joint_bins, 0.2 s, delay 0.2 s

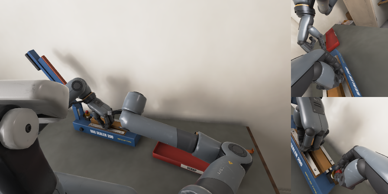R joints 62 45 -57 123 43 -85 66, 540 12 121, 4 2 -100, 96 29 5, 4, tips 17 39 121, 25 61 124, 6 60 125, -13 41 59. L joints 40 49 -20 104 98 -94 -48, 531 151 89, -1 -4 -100, 13 99 -4, 0, tips 17 -44 122, 25 -60 124, 6 -57 122, -13 -40 61. Torso joints 534. Camera -59 -194 673, 82 19 -55, 22 -98 -2

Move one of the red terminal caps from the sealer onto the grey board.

133 130 130 127 135 127 128 0 128 126 129 128 129 129 128 128 128 128 129 127 128 127 127 126 128 128 127 0 128 128 128 128 128 128 128 128 128 128 127 125 128
